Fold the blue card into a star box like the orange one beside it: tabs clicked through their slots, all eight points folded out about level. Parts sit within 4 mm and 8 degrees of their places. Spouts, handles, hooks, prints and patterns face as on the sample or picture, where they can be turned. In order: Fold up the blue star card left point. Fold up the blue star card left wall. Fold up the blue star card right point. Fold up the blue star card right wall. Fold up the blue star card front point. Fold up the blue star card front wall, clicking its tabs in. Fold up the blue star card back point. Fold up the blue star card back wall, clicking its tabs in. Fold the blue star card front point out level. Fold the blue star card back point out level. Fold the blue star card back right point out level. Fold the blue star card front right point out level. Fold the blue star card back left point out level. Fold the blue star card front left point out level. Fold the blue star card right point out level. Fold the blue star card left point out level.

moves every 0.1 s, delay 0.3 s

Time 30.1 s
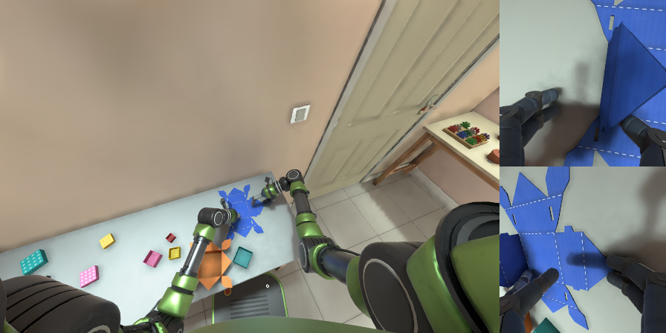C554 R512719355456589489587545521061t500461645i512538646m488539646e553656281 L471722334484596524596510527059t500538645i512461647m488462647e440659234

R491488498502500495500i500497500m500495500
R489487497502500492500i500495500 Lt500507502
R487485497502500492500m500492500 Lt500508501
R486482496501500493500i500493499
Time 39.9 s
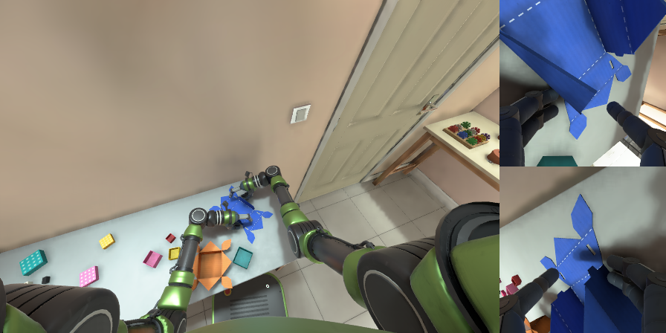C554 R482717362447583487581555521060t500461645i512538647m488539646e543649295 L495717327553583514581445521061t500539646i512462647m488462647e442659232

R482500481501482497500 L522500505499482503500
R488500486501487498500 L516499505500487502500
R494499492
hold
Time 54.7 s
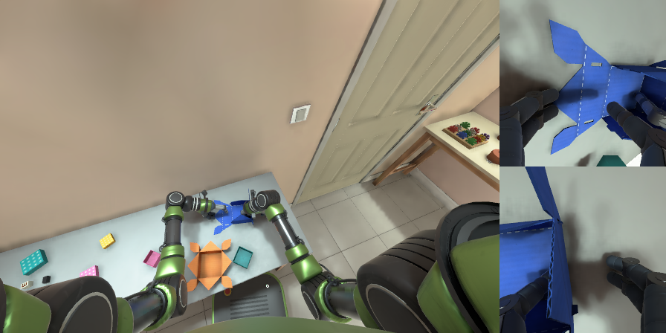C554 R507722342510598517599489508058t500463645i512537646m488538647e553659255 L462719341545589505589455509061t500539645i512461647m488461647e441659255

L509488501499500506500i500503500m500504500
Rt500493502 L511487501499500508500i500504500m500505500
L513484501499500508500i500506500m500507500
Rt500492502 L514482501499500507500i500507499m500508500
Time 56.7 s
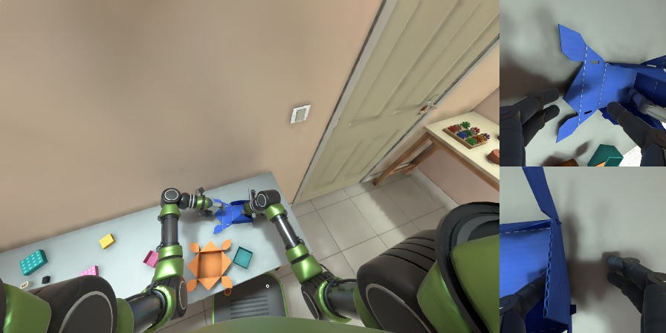C554 R507721342510598517599488508060t500461646i512537646m488538647e553659255 L459712340544590504589456509060t500539645i512462647m488463647e441659254

L500501500
L499510500501500496500
L498519501501500491500
Rt500492501 L502519501502500485500
L508512502502500481500
L515503501503500480500
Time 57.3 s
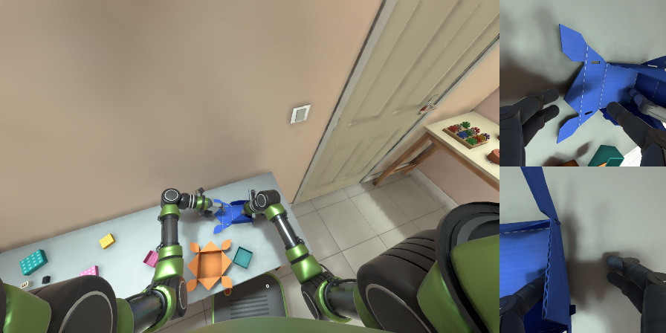C554 R507722342510598517599488508060t500460645i512537646m488538647e553659255 L459714340545589505589455509060t500539645i512462647m488463647e440659255

L520498502502500481500
L525495502502500486500
L528492502
L528485502
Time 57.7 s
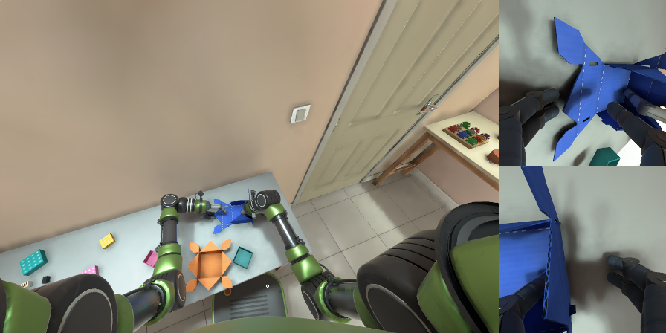C554 R507722342510598517599488508060t500461645i512537646m488538647e553659255 L462718341563578506577437508060t500539645i512462647m488463647e438658259

Rt500492502 L525478502500500499500
L524477502
L523481502m500501499
R501508498t500492501 L520488502
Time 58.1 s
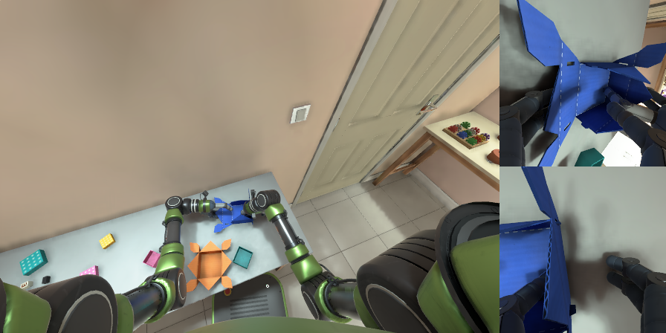C554 R507722342510598517599488508060t500461645i512537646m488538647e553659255 L471714342570571507571430507061t500539645i512461647m488461647e440658257

L516494501i500502500
R501509498 L513499501m500502500
L511501500
Rt500492500 L508501500
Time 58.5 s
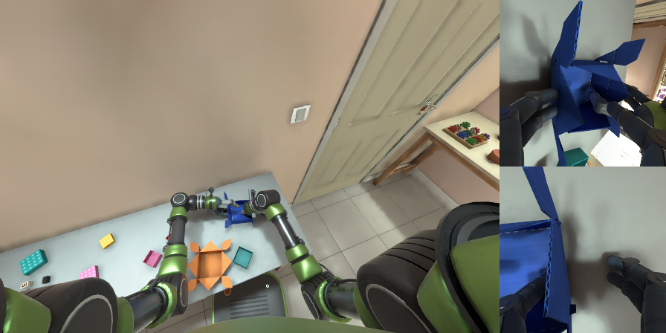C554 R507721342510598517599488508060t500461646i512537646m488538647e553659255 L478708343570571507571430507061t500539645i512461647m488461646e441659256

L504501500i500504499m500503500
R501508498 L496500499m500504500
R502506498t500490501 L488499498i500506500m500505500
L485500498500500500500
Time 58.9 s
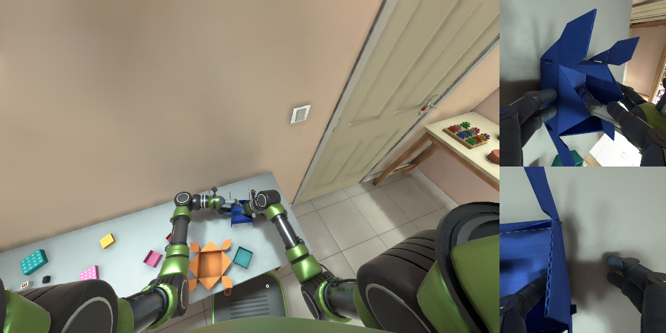C554 R507722342510598517599489508059t500462646i512537646m488538647e553659255 L481708343570571507571430507063t500539645i512459647m488459646e442659256

L485502498500500502500i500502500m500502500
R500506498 L489504499500500504500i500498500m500499500
L492505499500500505500
L490503499499500506500
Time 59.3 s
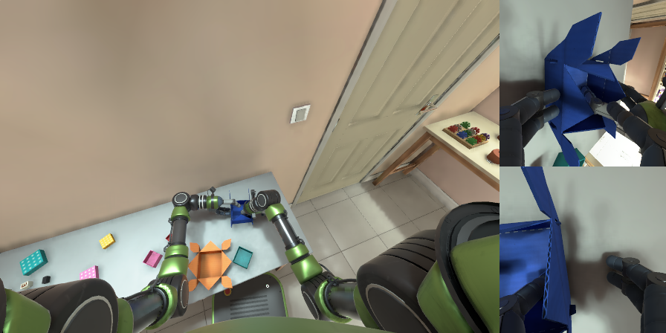C554 R507721342510598517599489508061t500460646i512537646m488538647e553659255 L478708342570571507571430507058t500539645i512464646m488464646e441659255

L486502498499500507500
L483499498499500507500
Rt500493501 L482498497499500507500
L487498498
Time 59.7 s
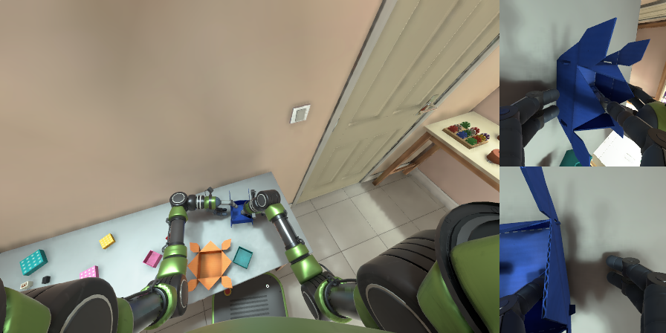C554 R507721342510598517599488508061t500460646i512537646m488538647e553659255 L474709342565575507575434508060t500539645i512462646m488463646e441659255

hold
hold
hold
hold
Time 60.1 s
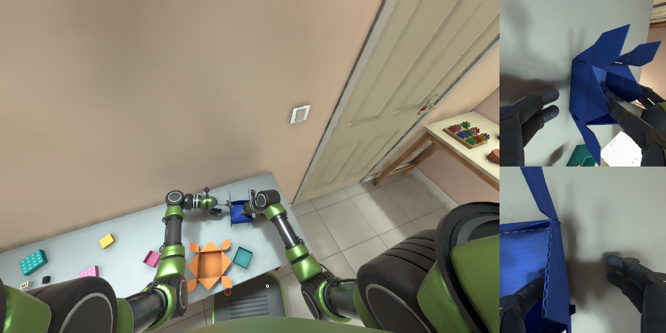C554 R507721342510598517599488508060t500460646i512537646m488538647e553659255 L469709342560580506579440508060t500540645i512462646m488463646e441659255

Lt500498500
L505500500
L510501500500500499500
Rt500493500 L514502501
L514503501501500499500
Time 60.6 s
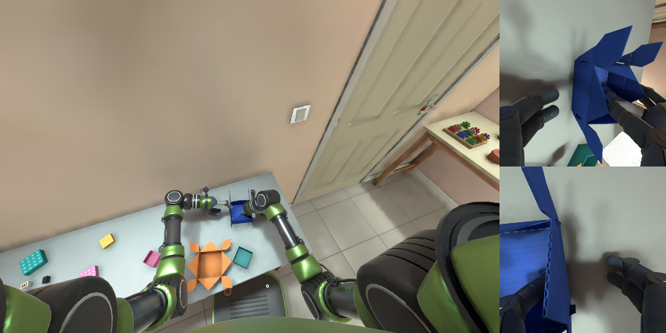C554 R507721342510598517599488508060t500461646i512537646m488538647e553659255 L469709342560580506579440508060t500539645i512462646m488463646e441659255

L510502501501500499500t500501500
Lt500501500
hold
hold
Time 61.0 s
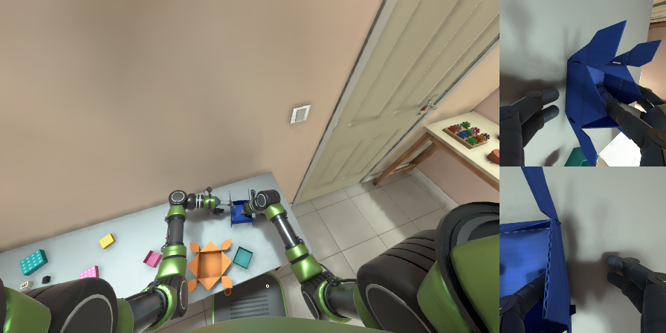C554 R507722342510598517599488508060t500460645i512537646m488538647e553659255 L474710342561579506579439508059t500538645i512462646m488463646e441659254

R498495498499499502500t500501501i500496500m500496500 L502486500500500496500t500496500i500504500m500504500
R495485498499499507500t500511501i500488501m500488500 L504474500501500493500t500488500i500512500m500512500
R492472499498498513500t500512500i500488500 L504468500501500493500t500488500
R491464499498497518500t500512500i500488500m500487500 L502471498t500488500i500512500m500512500
R492462499498497522500t500508500i500495500m500494500 L500476498500501499500t500497499i500502500m500502500
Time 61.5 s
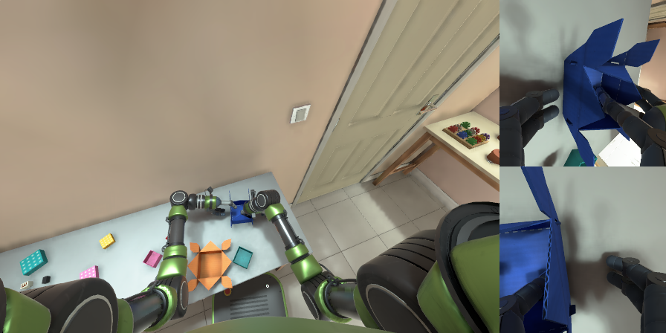C554 R507721341509598516599489508059t500460646i512536646m488536647e553659254 L474708342563578506577437508056t500537645i512464646m488464646e441659254

R493463500497497524500i500495500m500494500 L499481498500500501500t500488496i500509498m500509498
R495466502496497524500t500501500i500499500m500499500 L499485499499500502500t500498500i500502500m500501500
R497469504494496523500t500507498i500494499m500494499 L499489499499500502500t500490497i500508498m500508498
R500474506492497522500t500503500i500498500m500498500 L500492500t500502502i500501501m500501501
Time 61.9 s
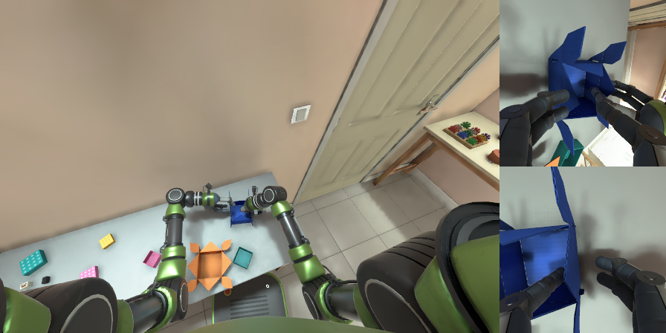C554 R503710341488598514599510511032t500474646i512524647m488523647e554659253 L475698342566575507574434507033t500525645i512475646m488475646e442659253

R502479507489497522500t500506498i500496499m500495499 L502494500500500500500t500495499i500504499m500505499
R503482508488498521500t500500501i500501500m500501500 L504497500501500499500t500487496i500511497m500511497
R501485507488499521500 L507498499501500498500t500503501i500499501m500499501
R494492504491499521500t500498501 L513501500501500495500
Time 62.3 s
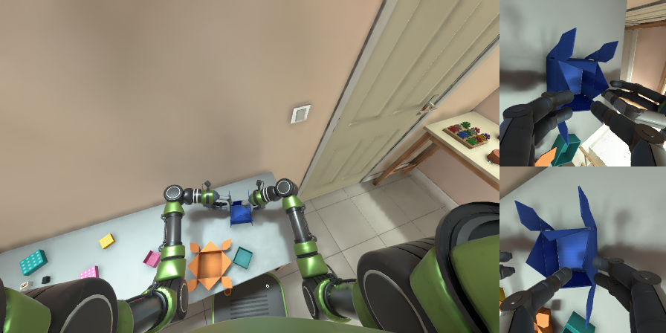C554 R502700342462592506592537513024t500479645i512520646m488520647e553659257 L475695342565576506576435508021t500519644i512481646m488481646e442659252

R487499501494500519500 L518504500500500493500
R487502499497500514500 L515504500
L509502500m500498500
L503500500501500499500m500499500
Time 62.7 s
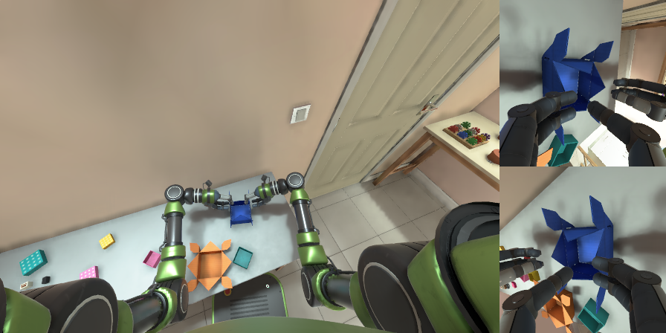C554 R500695344440580495579560508025t500479646i512520646m488520647e553659263 L477694342567574507574433507021t500519645i512482646m488482646e442659252

L501500499
hold
hold
hold
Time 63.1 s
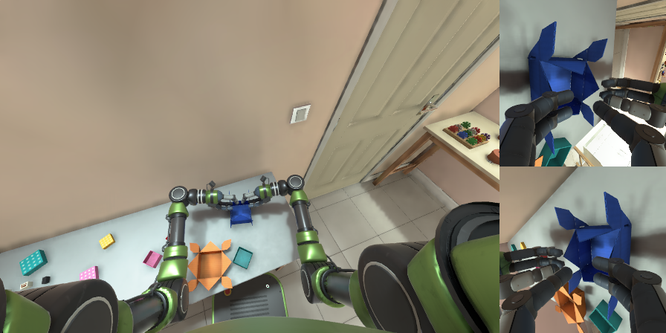C554 R498695344433574493574567507025t500478646i512520646m488520647e553659263 L481695342570571507571430507025t500522645i512480647m488480646e442659252

hold
R500499498
hold
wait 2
R500507498 L499506499
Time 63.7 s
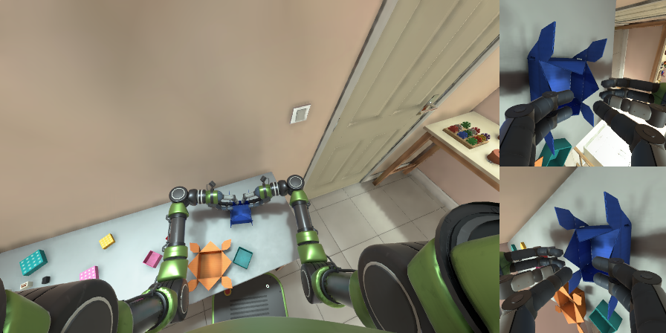C554 R498695344433574494574567507025t500478646i512520646m488520647e553659263 L481695342570571507571430507025t500522645i512480647m488480646e442659252

R500513498500499499500 L498512498500500501500
R502515498500499498500 L496514498500500503500
R504511499501500496500 L494510498499500505500
R507506499501500495500 L492506498499500507500
R508504499501500493500i500502501 L491503498499500509500
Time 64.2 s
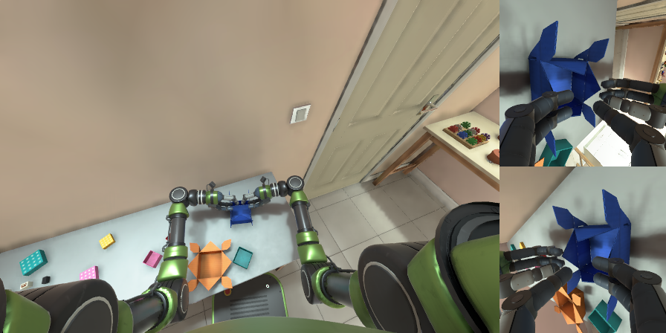C554 R498698344433574493574567507025t500478646i512520646m488520647e553659263 L480698342570571507571430507025t500522645i512480647m488480646e442659252

R509506500500500493500i500504502 L490505498499500509500m500497501
R510509500500500493500i500505502m500505502 L490508498499500509500i500497500
R510514500500500493500i500506503m500506502 L490513498499500508500i500497501m500496502
R509520499i500508503m500508503 L491519498499500507500i500496501m500495502
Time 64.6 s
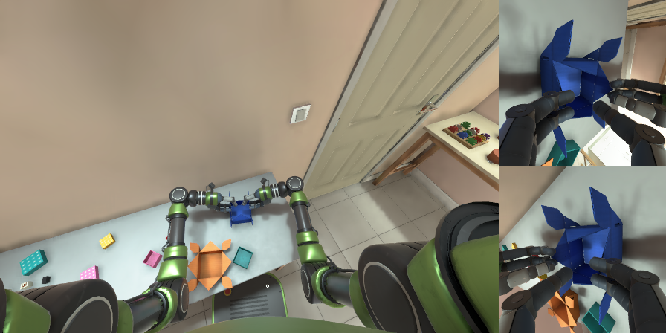C554 R500700344438578494578562508022t500478646i512517645m488517645e553659263 L478700342564577506577436507023t500522645i512482646m488482646e442659252

R506527499500500496500i500509503m500509503 L494525499i500495502m500494502
R502531499i500509503m500509503 L497528500i500494502m500494502
R498524499 L502524500m500495501
R495518498 L505518499
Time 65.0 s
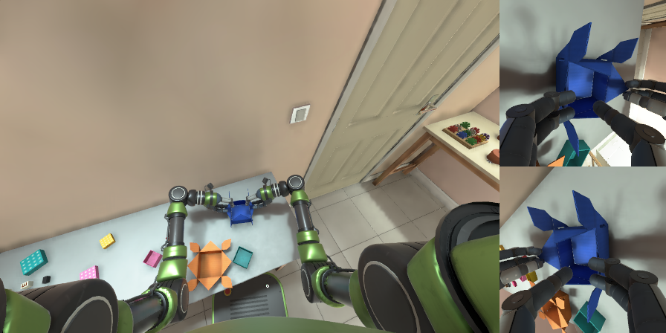C554 R503704345444582494582557508023t500478646i512518646m488519646e553659264 L474704342556583505582444508023t500522645i512481646m488481646e442659253

R494511498 L506511499
R496506498i500502500m500502500
Ri500501500m500500499 Lm500501500
Li500499501m500502500
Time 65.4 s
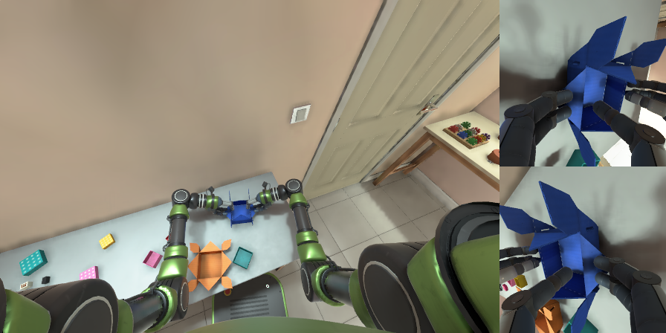C554 R503712344445583494583556508028t500478646i512523648m488524648e553659264 L474712341556583505583444508027t500522645i512479647m488477647e442659253

Ri500499500m500499500 Li500500501
Rm500498500 Lm500503500
Ri500499500m500497500 L502502499
Ri500498500 Lm500503499
Rm500496500 Li500500501m500504499
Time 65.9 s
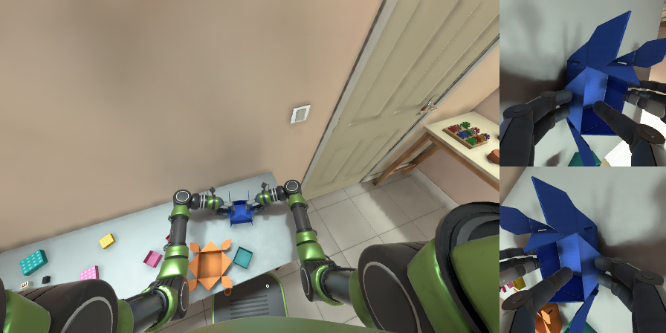C554 R503713344445584494583555508028t500478646i512523647m488523647e553659265 L474712342555583505583445508026t500522645i512479647m488478647e442659254

Ri500497501m500496500
R498501499m500495500 Lm500504499
Ri500497500 L502502499500500499500
Ri500497500m500495499
Rm500494499
Ri500496500 Li500500501
hold
Ri500496499m500493498
Li500501501
Ri500496499
hold
Ri500495499 Li500501500m500502500
hold
Rm500495499
hold
Lm500501500
Ri500494499
hold
Lm500500501
hold
Rm500495500
hold
Ri500493499m500496500
Lm500500501
Li500502501
Ri500495498m500496499 Li500502500
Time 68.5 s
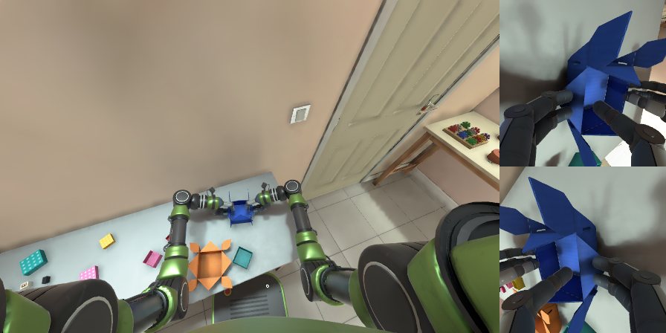C554 R503713345445584494583555508025t500478646i512520647m488520647e552659265 L474712342555583505583445508025t500522645i512479647m488480647e442659254

Lm500499501
hold
Ri500498500
Li500502500
Ri500499501
Ri500500501 Lm500498501
Ri500501501 Li500503500
hold
Ri500502501
R500496499t500492500i500511501m500505500 L501497499t500509500i500493499m500488500
R503486499t500484500i500522501m500516500 L497487499t500517501i500482500m500477500
R506474501500500498500t500484500i500525500m500520500 L494475499500500502500t500516500i500479499m500477499
R508465502501500493500i500514499m500518499 L492465500500500507500t500510500i500482499m500489499
R506470506502500487500m500507500 L493469503499500513500i500495500
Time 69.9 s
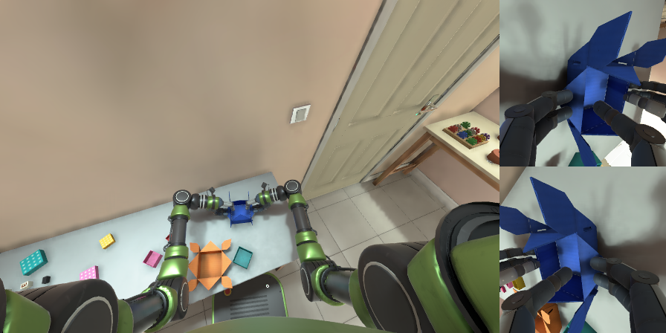C554 R503712344445583494583555508031t500474646i512523647m488522646e553659264 L474712342555583505583445508033t500526645i512477646m488475647e442659253

R503483511502500483500i500499500m500501500 L496483510498500518500i500501500m500502500
R500497519502500480500i500498501 L497497519497500520500m500503500
R498505526502500479500m500498500 L497505527497500521500i500502500
R497508530502500480500 L496508530498500520500
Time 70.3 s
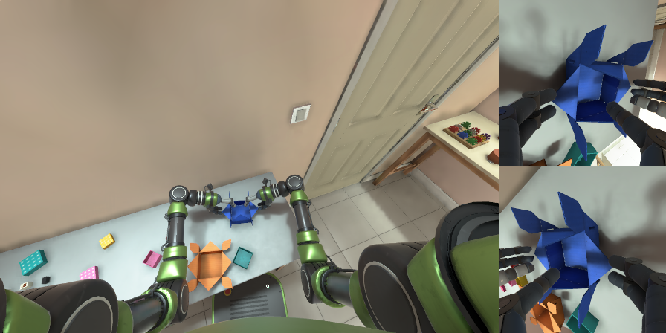C554 R505703346453588495588547509062t500461646i512540646m488540646e552659264 L472702342547588505587452509063t500539645i512459646m488459646e442659253

R496509529502500483500i500499500 L496509529499500517500
R497507523502500488500 L498508522500500512500
R498504512 L499504513
L500502504500500503500
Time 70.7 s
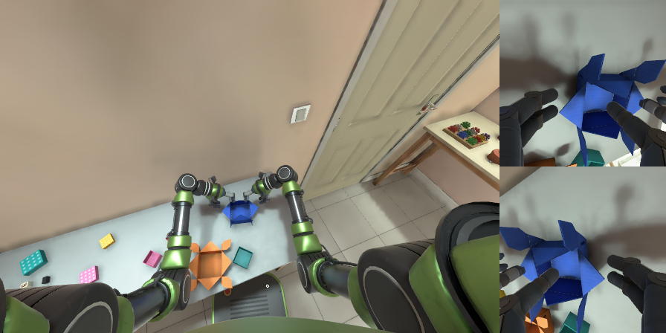C554 R505704354475597497596525509061t500461646i512539647m488538646e550657273 L470704351525597502596475510061t500539645i512461646m488462646e443657262

hold
hold
hold
R504504501 L495504500
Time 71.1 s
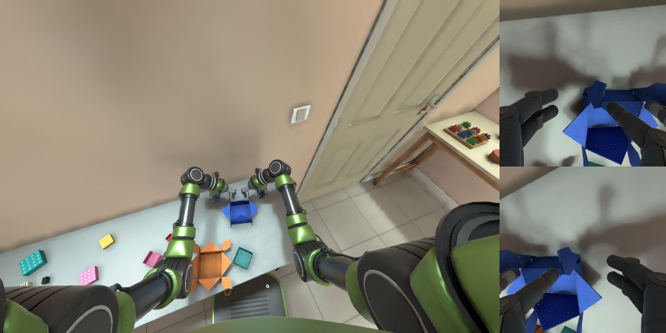C554 R505706359483598498598518510060t500461646i512538647m488538646e549656276 L470706355517598502598483510060t500539645i512461646m488462646e443656266

R507508502 L491507500
R510507502 L488506499501500500500
R511503501 L488503498
R513500501 L487501497
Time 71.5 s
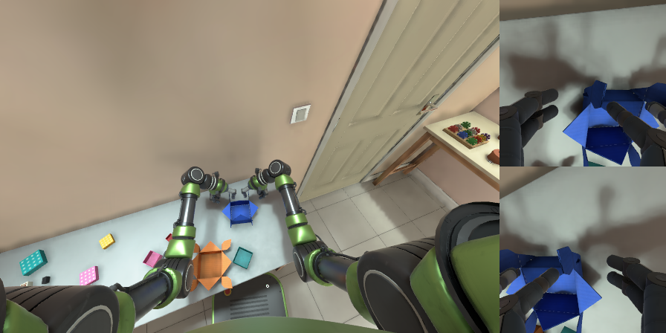C554 R505707359483598498598518510060t500461646i512538647m488538646e549656277 L469707355517599501598483510060t500539645i512461646m488462646e443656266

R515502501 L485502497
R516506501 L484506497
R516511501 L484511498t500499500
R513516500 L488516498
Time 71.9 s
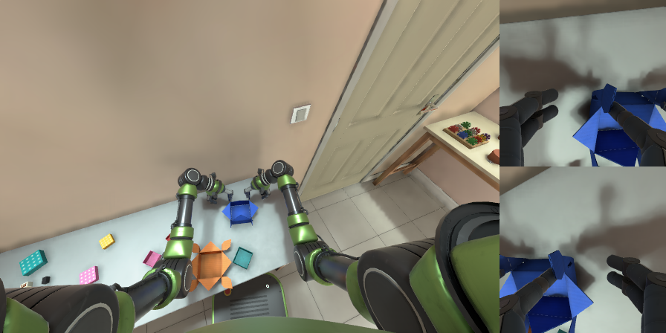C554 R509708360482598498598518510061t500460646i512538647m488538646e550656277 L465708355517598502598483510061t500540645i512461646m488462646e442656266

R509519500 L492519498
R504519499t500502499 L497518499500500500500t500498500
R500515499 L500515499
R498510499 L502509499
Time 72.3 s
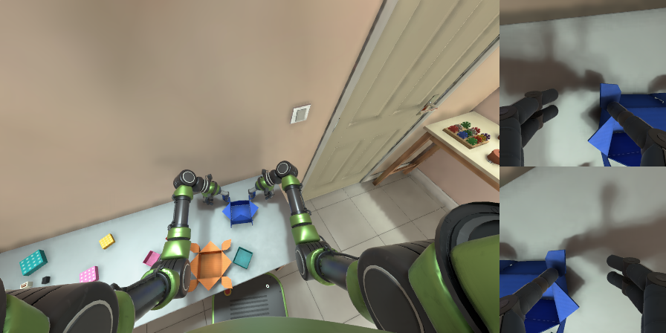C554 R514712360482598498598518510062t500460646i512538647m488538646e551656277 L460712355517598502598482510062t500540646i512461646m488462646e441656266

L502504499
hold
hold
Rt500498501 Lt500501500
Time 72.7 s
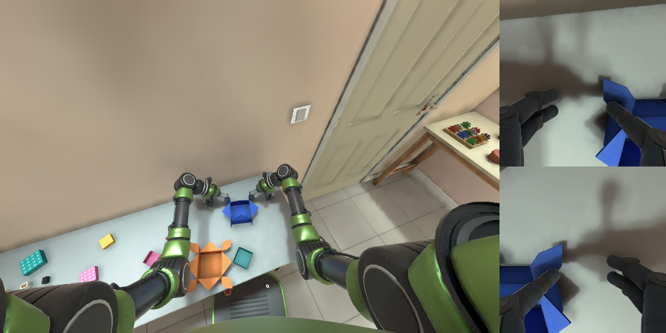C554 R514717360482598498598518510059t500462645i512538647m488538646e551656277 L460717355518598502598482510060t500538645i512461646m488462646e441656266

hold
Lt500502500
Rt500497501
hold
Lt500503500
Rt500497500
Rt500496500
hold
Lt500504500
Rt500496501 Lt500504500
Rt500495501 Lt500504501
hold
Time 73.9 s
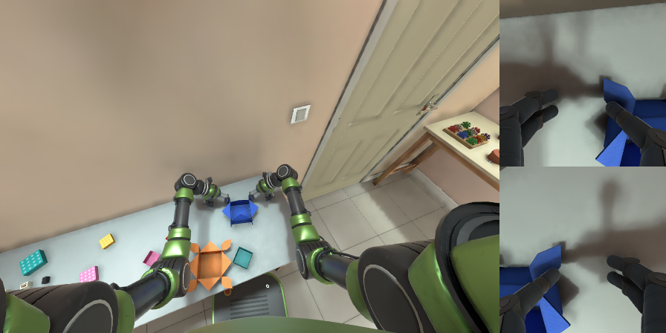C554 R514717360482598498598518510060t500462646i512538647m488538646e551656278 L460717355518598502598482510059t500538646i512461646m488462646e441656266

Lt500504501
Rt500495500
Lt500505500
hold
Rt500494500
hold
Lt500506500
hold
hold
Rt500494500 Lt500506501
hold
hold
Rt500493501
hold
hold
Lt500507500
hold
Rt500493500
hold
hold
Lt500507500
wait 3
R499498498 L501499499
R500491499t500492500 L500491499t500508500
R500481498 L500481498
R492472491 L509472493
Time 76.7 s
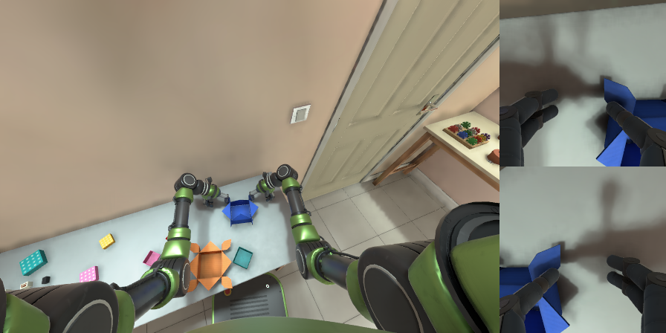C554 R514717360482598498598518510060t500461645i512538647m488538646e551656278 L460717355517598502598482510060t500539645i512461646m488462646e441656266

R484467481t500499500 L519467485t500501500
R479471465t500505500 L528471470t500495500
R480478452t500506500 L530479457t500494500
R487489442t500506500 L526489446t500494500
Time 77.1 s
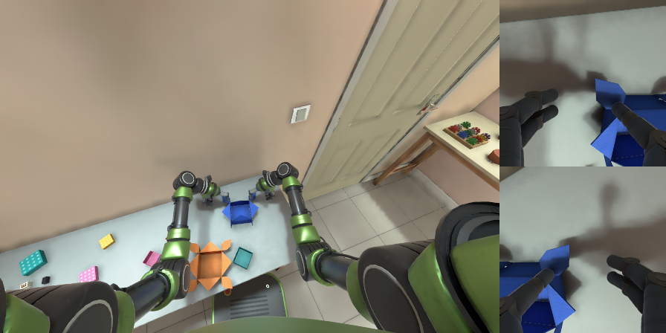C554 R512709358483598498598518510067t500454645i512538647m488538646e551657274 L462709353517598502598482510067t500546645i512461646m488462646e442657263

R493497440500500500500 L519497443
R499504447 L512504449
R502507459 L506507460
R503506476 L503506476
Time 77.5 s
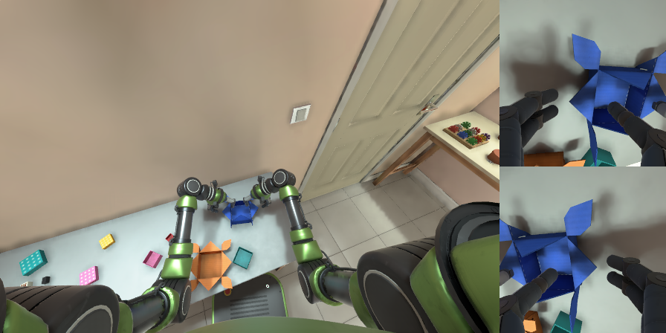C554 R507704341483598498598517510061t500460646i512538647m488538646e552659260 L471704337517599502598483510061t500540646i512461646m488462646e443659248

R502503489
hold
L500500499
R500500499
